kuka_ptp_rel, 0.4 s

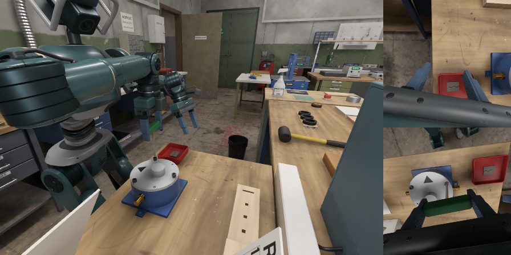R joints 97 41 -88 127 -81 93 -89, 335 -120 195, 0 -1 -100, 8 100 -1, 79. L joints 63 33 -68 122 -126 93 55, 429 65 132, 37 -17 -91, -41 -91 0, 66. Torso joints 439. Base. Camera 545 -623 443, -15 90 -40, 99 16 0

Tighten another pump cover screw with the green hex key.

R: PTP_REL {A1 -2.15, A2 -0.02, A3 2.15, A4 0.27, A5 -1.00, A6 1.60, A7 -43.47}
R: GRIP(69.6)
